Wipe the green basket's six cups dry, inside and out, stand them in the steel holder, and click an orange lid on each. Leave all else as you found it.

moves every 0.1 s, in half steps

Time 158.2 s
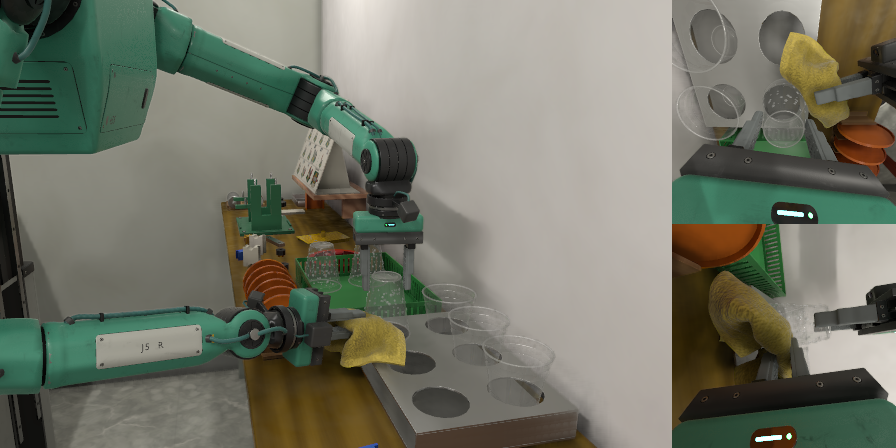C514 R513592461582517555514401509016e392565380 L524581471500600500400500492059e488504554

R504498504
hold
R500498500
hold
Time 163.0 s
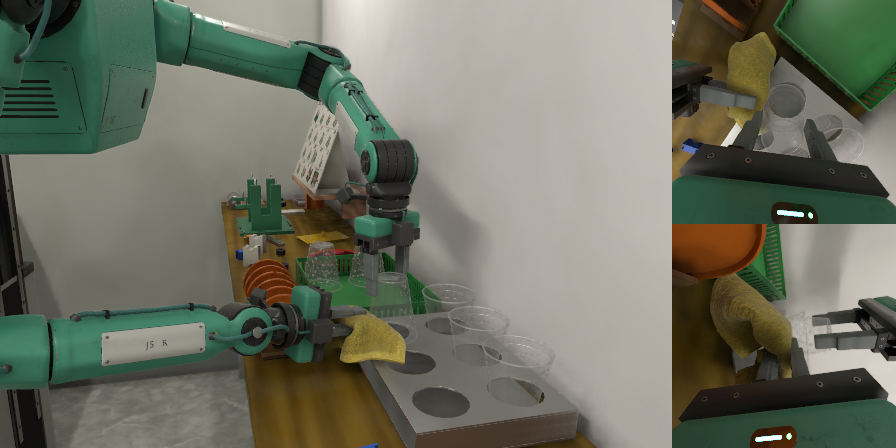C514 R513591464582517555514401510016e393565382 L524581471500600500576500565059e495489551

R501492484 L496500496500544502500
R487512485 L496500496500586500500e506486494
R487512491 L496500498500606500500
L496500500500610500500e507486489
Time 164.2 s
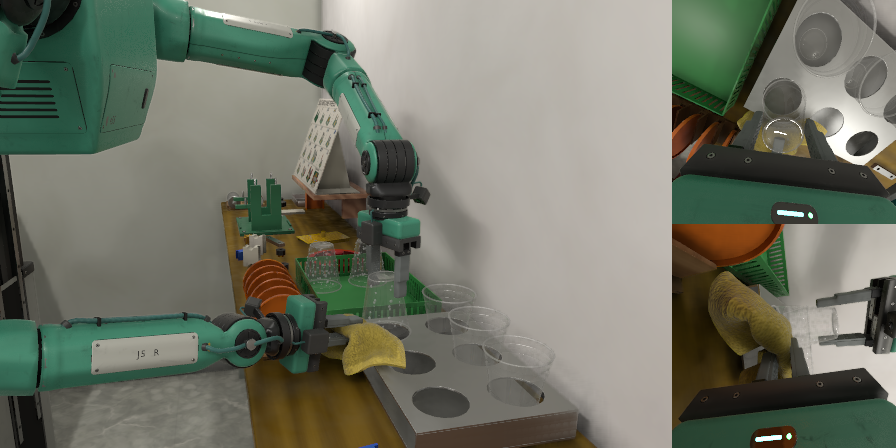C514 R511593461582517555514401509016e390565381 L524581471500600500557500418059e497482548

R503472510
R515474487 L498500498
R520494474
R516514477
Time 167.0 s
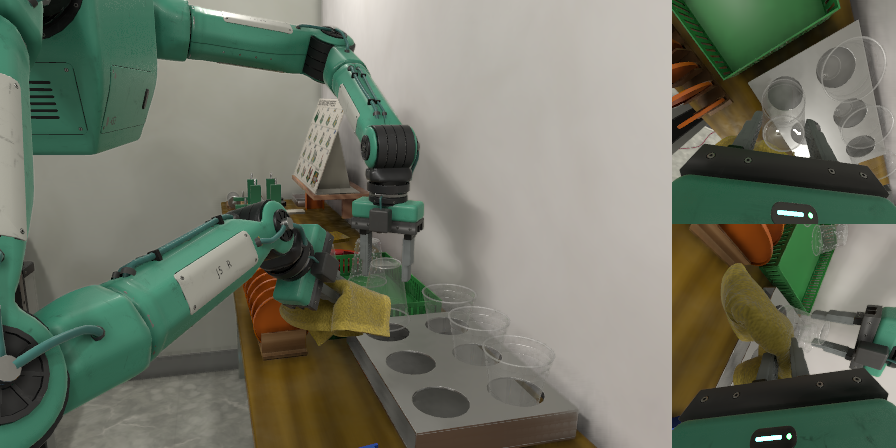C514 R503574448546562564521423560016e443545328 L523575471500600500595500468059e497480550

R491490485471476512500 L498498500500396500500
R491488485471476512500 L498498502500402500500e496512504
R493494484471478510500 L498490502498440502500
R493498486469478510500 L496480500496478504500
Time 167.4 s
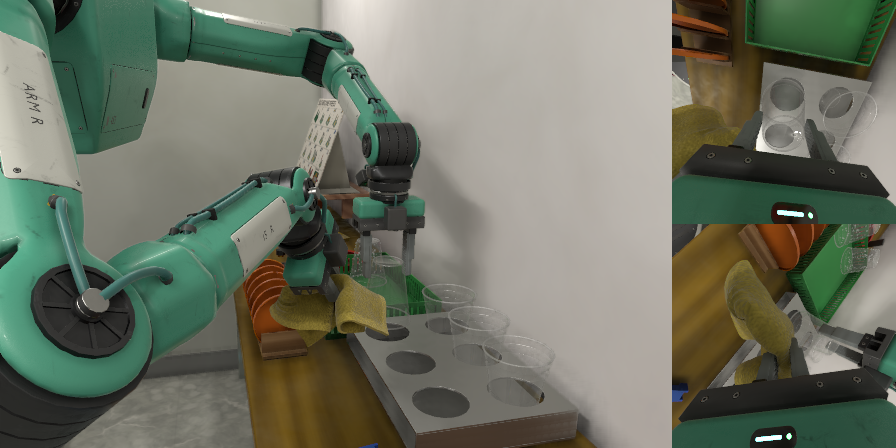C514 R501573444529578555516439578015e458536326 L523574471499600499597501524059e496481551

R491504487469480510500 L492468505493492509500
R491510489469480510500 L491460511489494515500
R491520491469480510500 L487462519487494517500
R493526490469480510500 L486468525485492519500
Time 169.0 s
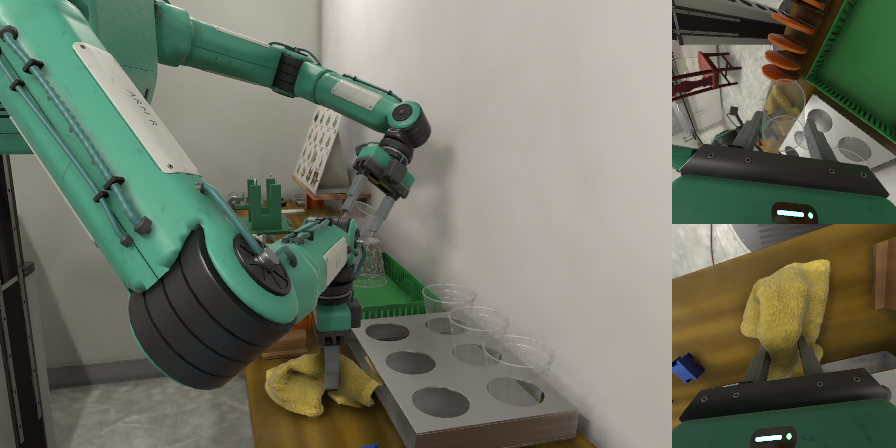C514 R499606438499600500486500599045e478538349 L512556495453575453570564532059e474487581

L486484531485490519500e477506520
R498496500 L486484529485492519500
R498480500 L486486523485492519500
R498462500502502498500 L487486521485492519500
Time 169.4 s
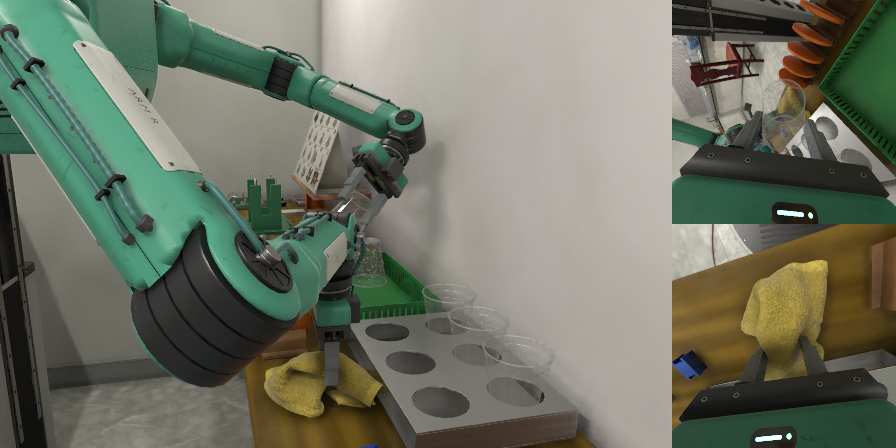C514 R499603438500600500486500599045e479538349 L510553502447562442558577528059e468489586

R496438506508506495500e511484485 L489486517485492519500
R495424514516510495500e507484479 L489488513485492519500
R494432523524516492500e492494476 L489490511485492521500
R490448527529520492500 L490490507485492521500
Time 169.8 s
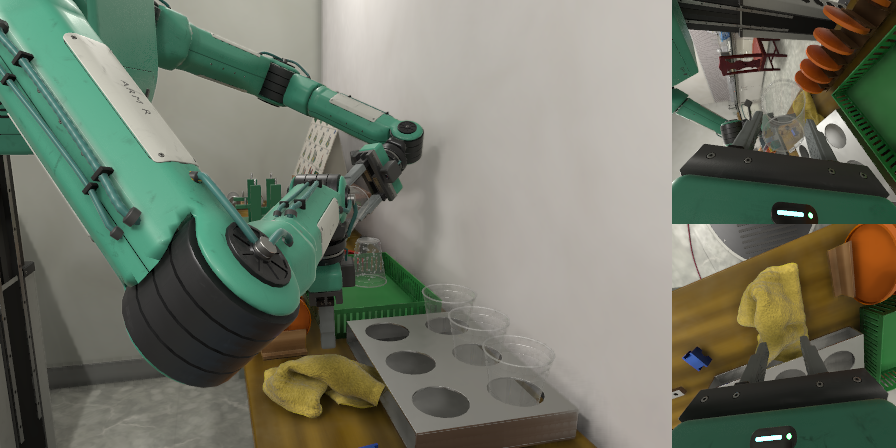C514 R498589442506599514496486599045e479535345 L508551505442546432543587522059e465493588

R490456527531520490500 L492490503487490519500
R492458529529520490500 L492492501487490519500
R492458529529520490500 L494494496485492519500
R492458527531518490503 L494494494483492519500
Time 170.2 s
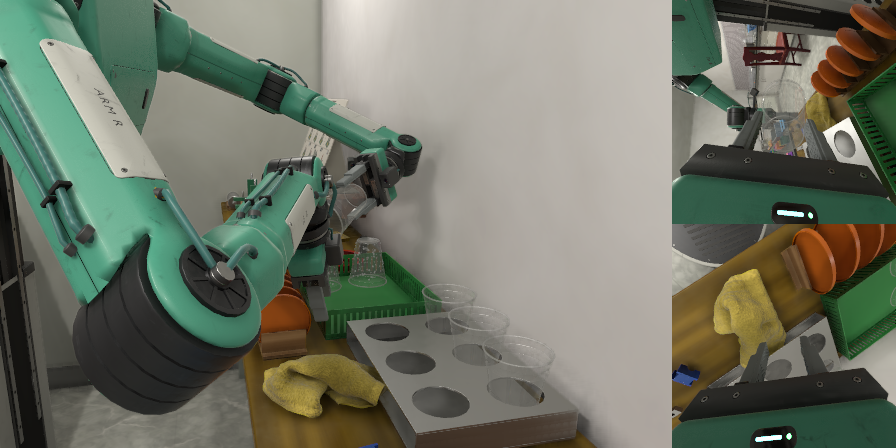C514 R496581448515594532507467594045e472538340 L507549505442531425530594516059e463497588

R492458527531516490500 L495494490485492519500
R492456527531516490507 L495494490485490519500e489536493
R492456527533514488500 L495496490485490519500e483546491
R490458527533512488508 L495496492485492519500e483548489
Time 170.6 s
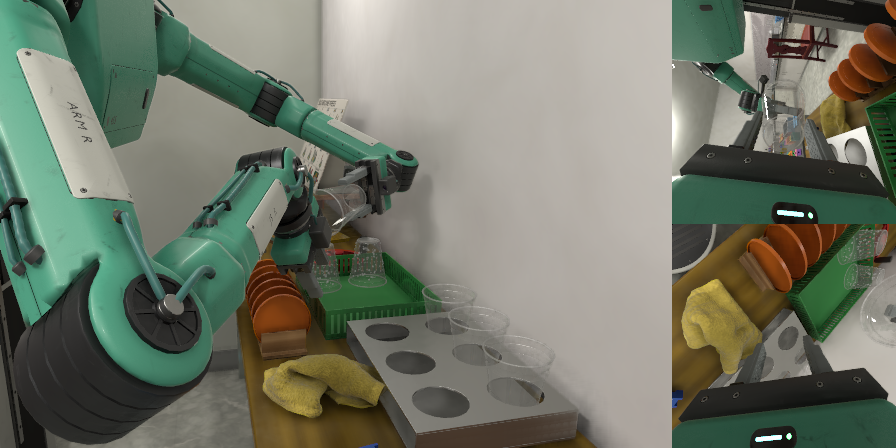C514 R495571455527582551514444582053e464542337 L506549504444514418515599506059e460504587

R490458529533510488500 L495494490485492519500e483546487
R490458527533508486510 L497496492485490519500e481546487
R490458527535506485500 L497496492485492517500e481544487
R490462525535504485511 L495496492487494515500e483540487
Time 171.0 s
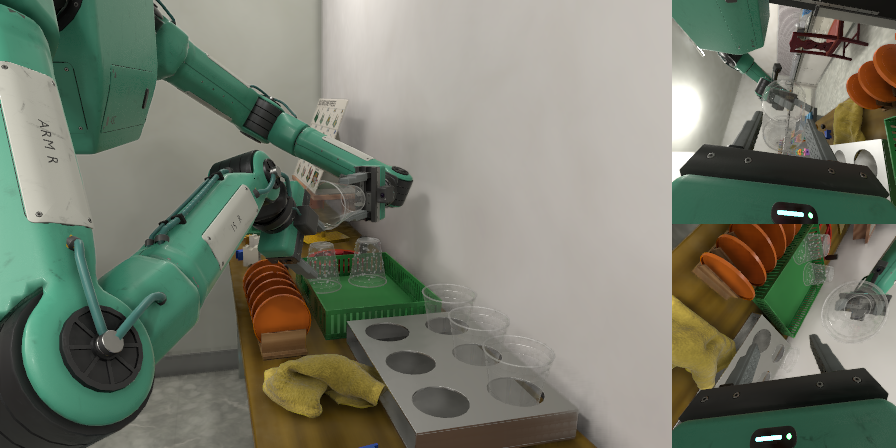C514 R493561462540560569512422561081e454546335 L506548502449495414499600494059e456514585

R490460525535502485500 L498494494491494511500e485532489
R490462525533500484512 L498496496496496506500
R490462525533500484500 L498498498498498504500
R488462523535500485511
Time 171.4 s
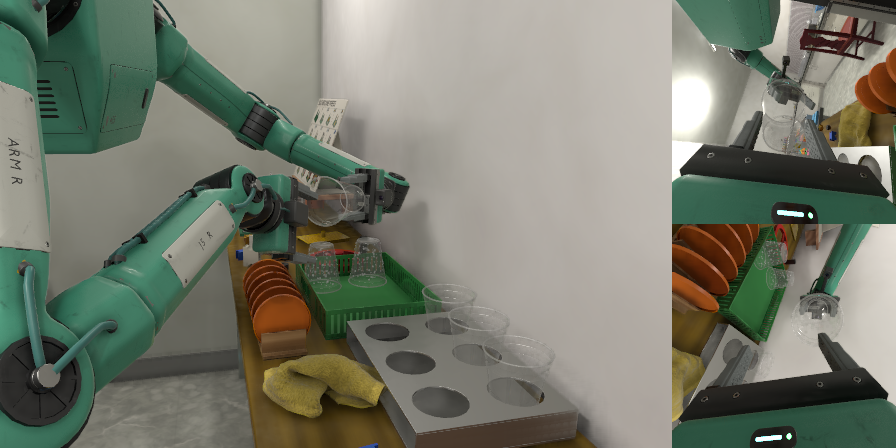C514 R491553468545535582502408539104e444550335 L506547502452489413495599491059e453518584

R488462523535500485500
R489464521531500486505e449522518
R491472515523502488500e461518517
R492482507515502491500e473514512
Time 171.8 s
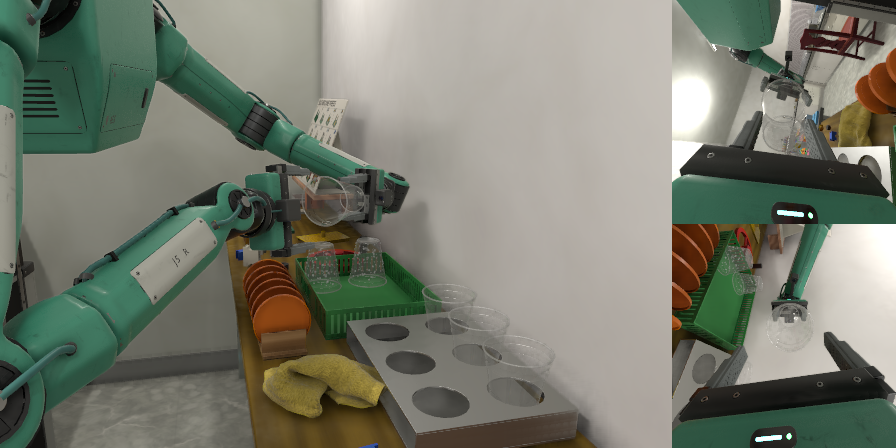C514 R489546472548513587493402519110e432555339 L506547502452489413495599491059e453518584

R496490502510500495500e486508507
R498496500e498502502
Re502500502
hold
R500498500
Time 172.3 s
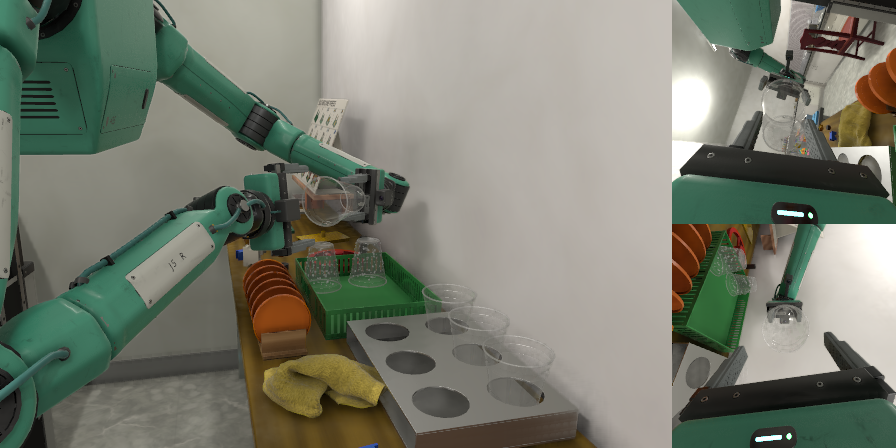C514 R489545472548510587492402516110e430556340 L506547502452489413495599491059e453518584

R505498512498502500500
R514500525
R523500540498504500500
R528500550498504502497
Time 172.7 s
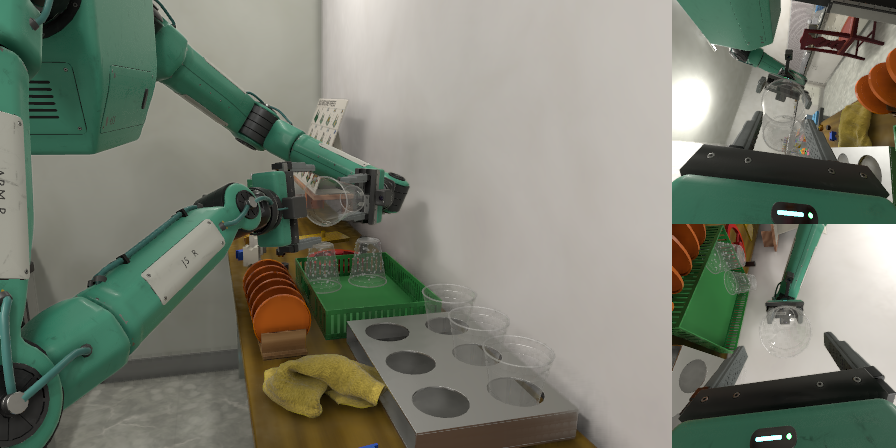C514 R493545478550512586492402518110e433559347 L506547502452489413495599491059e453518584

R525500546
R519502535500502500497
R512502521
R505500512
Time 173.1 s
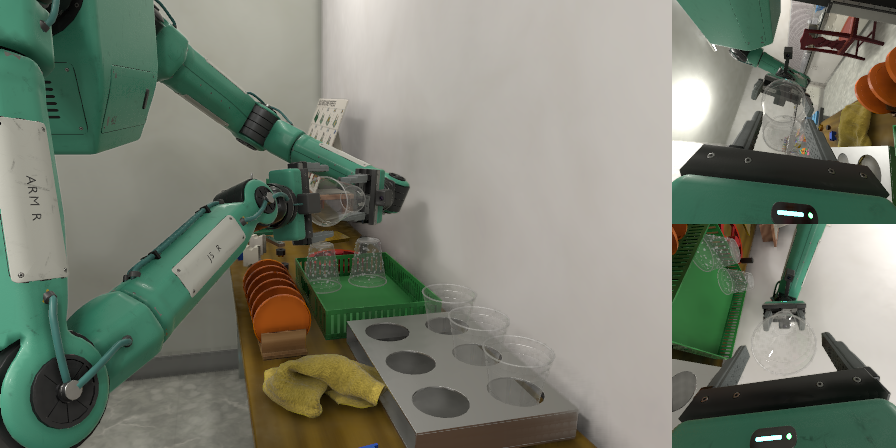C514 R497546486551512585493402518104e437562356 L506547502452489413495599491059e453518584

hold
hold
R500500498500500500497
R500500498500500500496
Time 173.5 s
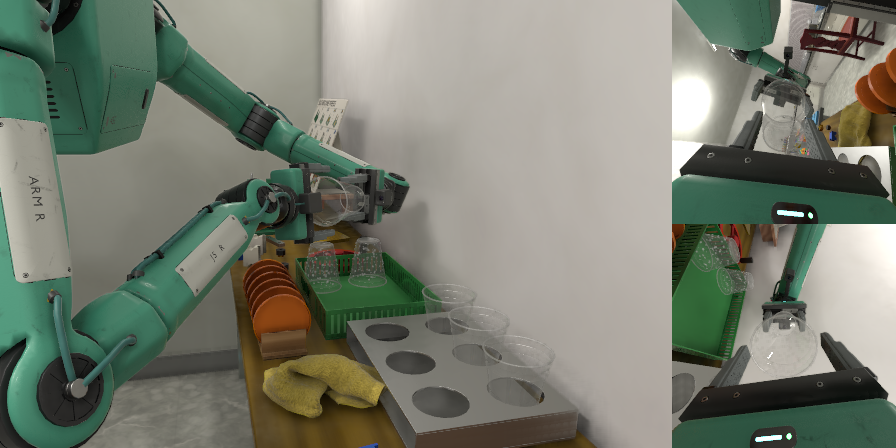C514 R498546487551512585493402518101e437562357 L506547502452489413495599491059e453518584

R498498498500500500497
hold
R498498496500500500497
hold
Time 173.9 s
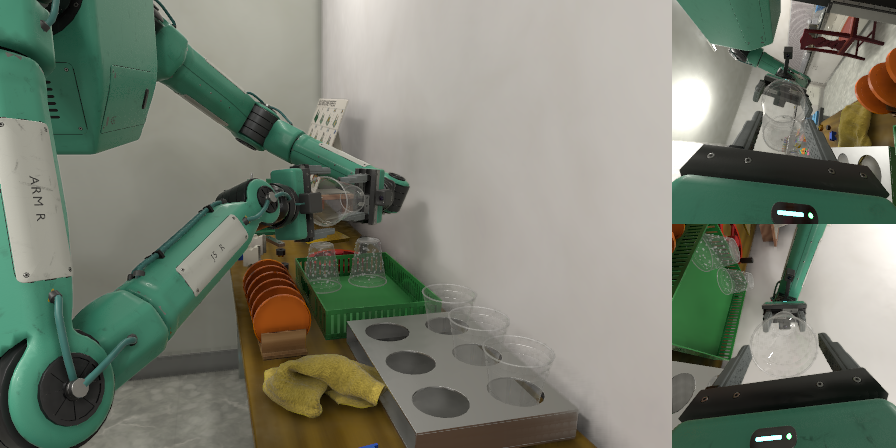C514 R498546487551512585493402518095e437562357 L506547502452489413495599491059e453518584

R498498498500500500497
hold
R498498498500500500497
hold
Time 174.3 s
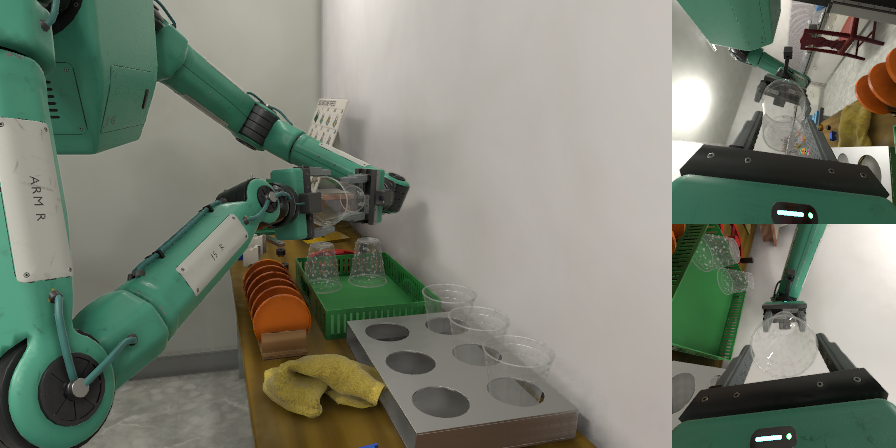C514 R498546487551513585494402518089e437562357 L506547502452489413495599491059e453518584

R498498498500500498497
hold
hold
hold
L498498498500500500519
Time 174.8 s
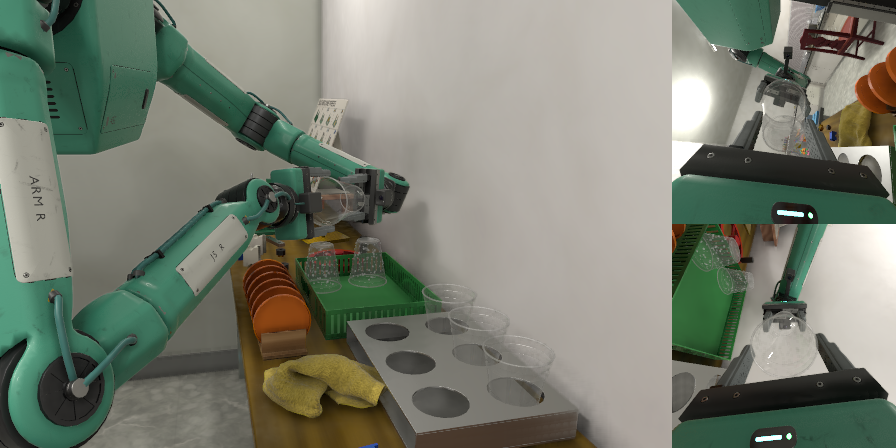C514 R498546487551513585493402519087e437562357 L506547502452489413495599491059e453518584

hold
hold
hold
L500500506502500500500e500508494
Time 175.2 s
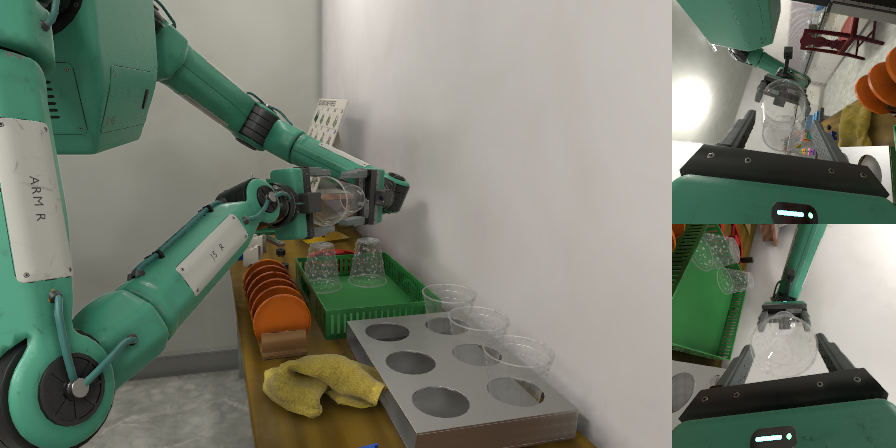C514 R498546487551512585493402519088e437562357 L506547502452489413495599490078e453519584

L507502520504500500500e496512494
R493498488 L508506529512496497500e490502505
R486496475 L500508530524492494500
R489496459494502504500e501486462 L492510529532490494500
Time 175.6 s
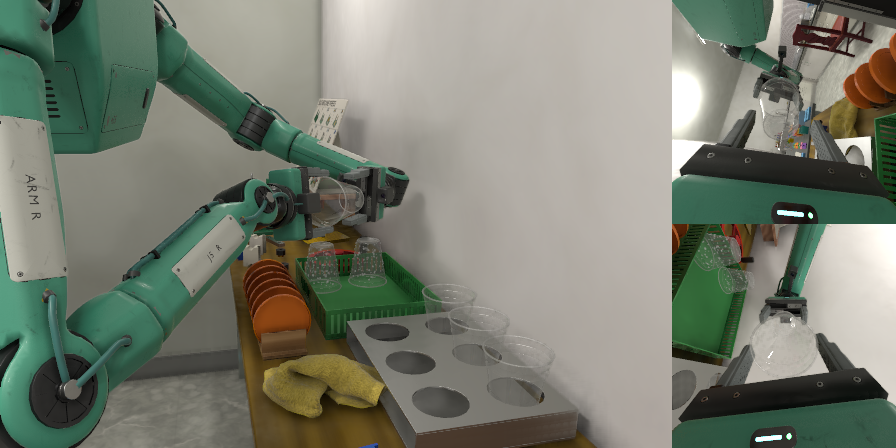C514 R497546485551513585493402519088e436561355 L507549508454499411497600500078e450518586

R502498442485508511500e521478454 L488510525534490494500
R521500436477512516500 L490510523536490493500
R534502441473514518500 L490510525536490493500
R538504445473514518500 L488512527536490495500
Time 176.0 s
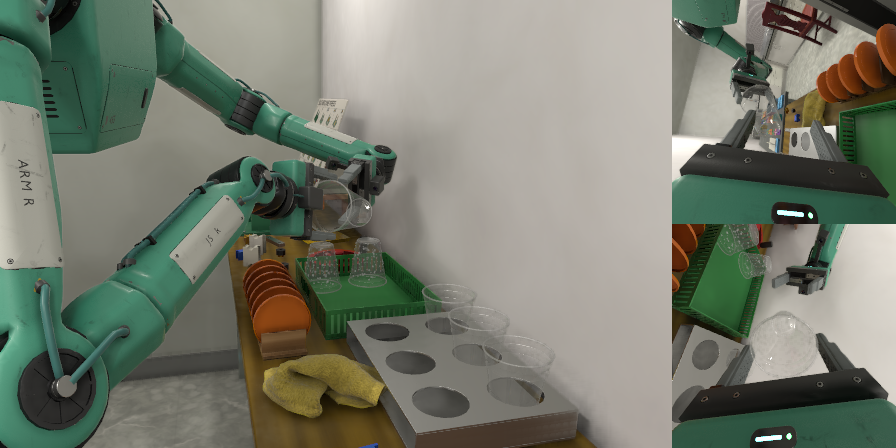C514 R501546472555531577506406534088e442556346 L505552514462525411501596527078e444509594

R536504447471512518500 L488510527534490494500
R536504447471512518500e562474492 L488510529534490494500
R536504445471514520500e560474494 L488510529536490493500
R536504443471512520500e560470496 L490510529536490493500
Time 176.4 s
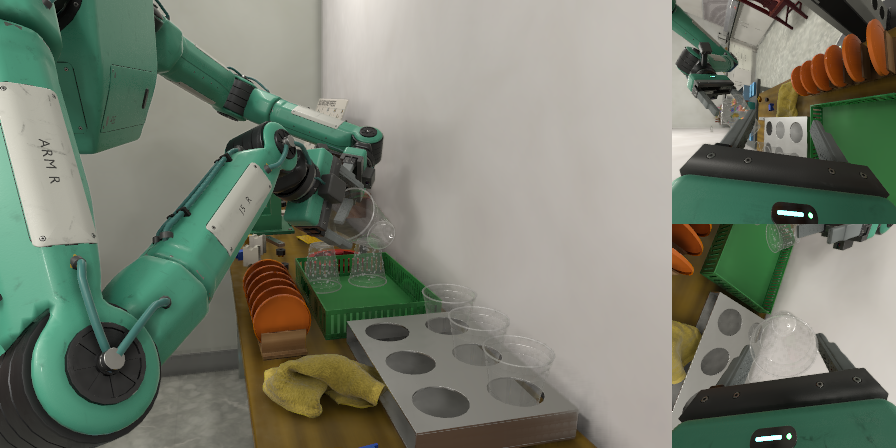C514 R508548462556552564520416550088e454551344 L503554520469546417501588548078e437501601

R536504443471508520500 L488514531534490494500
R536506443469504520500 L488516533534490494500
R536506441469500520500 L488518533536490493500
R536506441469498520500 L488520535536490493500
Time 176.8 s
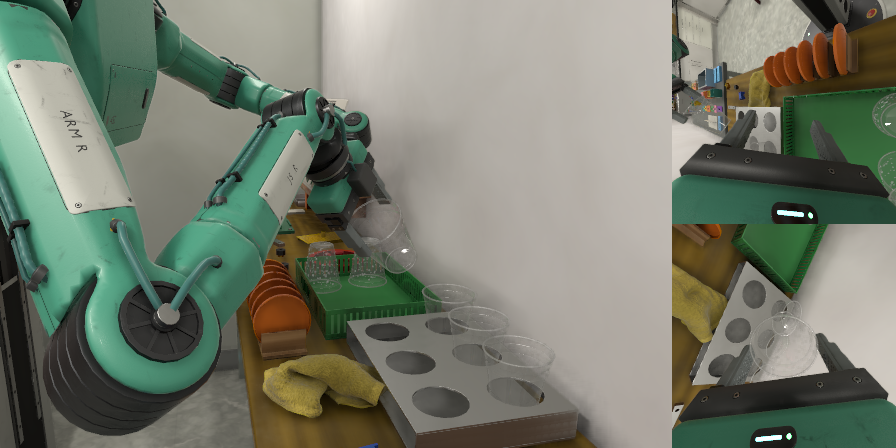C514 R517549448548576545536437568088e466543342 L501559528479571433501569572078e432494605

R534506443471494520500 L491520537534490494500
R532504446474490522500 L489524539534490494500
R530504446474488522500 L489526543536490493500
R530506446473486520500 L489528543536490493500
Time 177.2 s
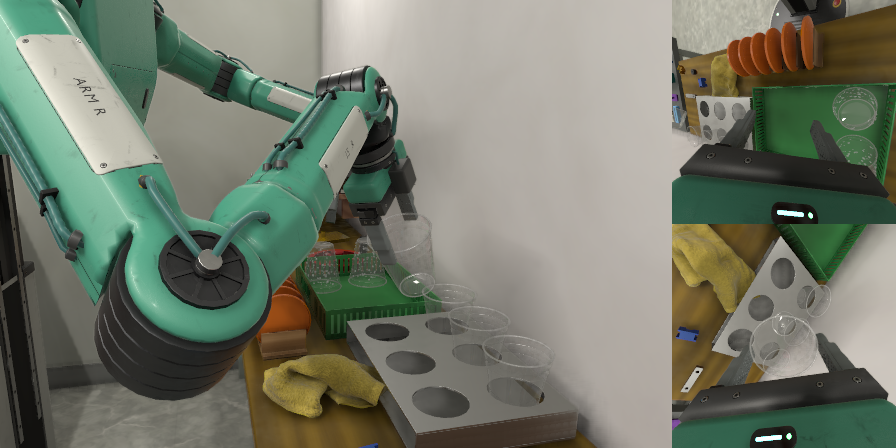C514 R525551436531590530540459582088e476534340 L499564537488587452497548588078e428490607

R528506446474486522500 L489530545536488493500
R528506448476484522500e538460497 L489530545534490494500e496488504
R528504448476484522500 L489530545534490494500
R528514446475484520500 L489528545536490493500
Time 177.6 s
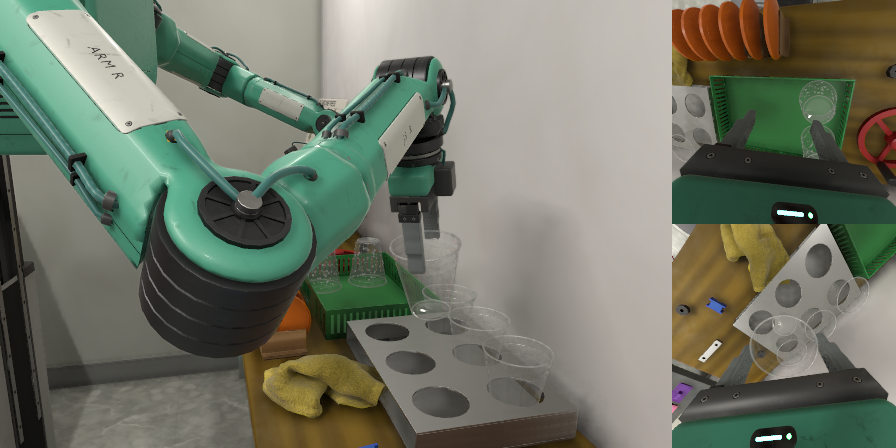C514 R532552424513598514534483592088e484526339 L497572548495597476491523597078e425487608

R528528448475484520500 L487528543534490496500
R523552458481488517500 L489524537530492496500
R510578477489494509500 L492516527522494496500
R501582490 L495506514512496497500
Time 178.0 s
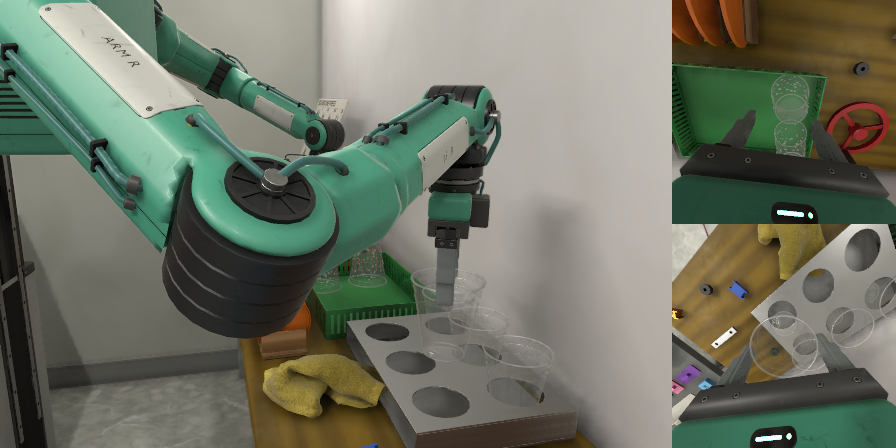C514 R537564416500600500527500596088e486525340 L495577556499600498485502599078e425488608

R498560496 L496500504
R498534498
R498514498
hold
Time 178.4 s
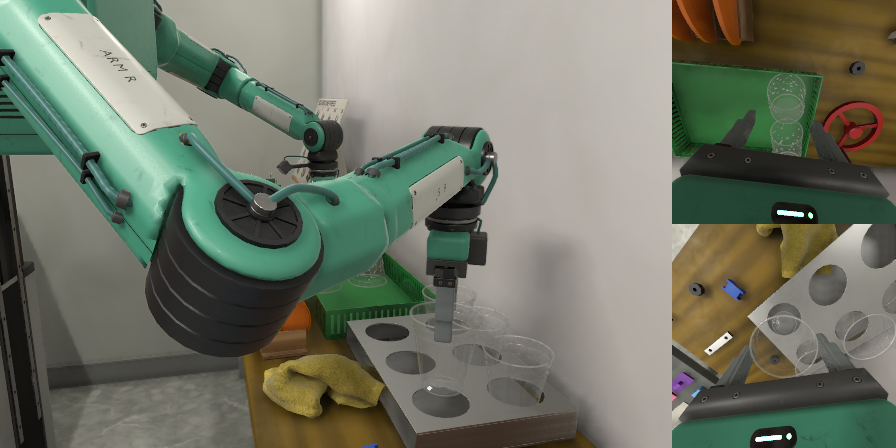C514 R537573416500600500527500596088e484528341 L495578557500600500485500599078e425488608

hold
hold
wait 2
L498498496
hold
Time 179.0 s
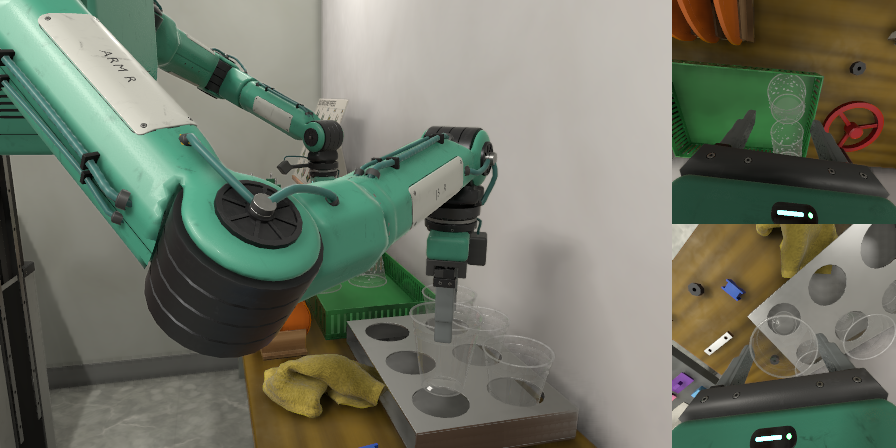C514 R537573416500600500527500596088e484528341 L495578557500600500485500599078e425488608

hold
hold
R498510498 L494514500
R498526498 L492534505502500500497
R496546498 L492550505
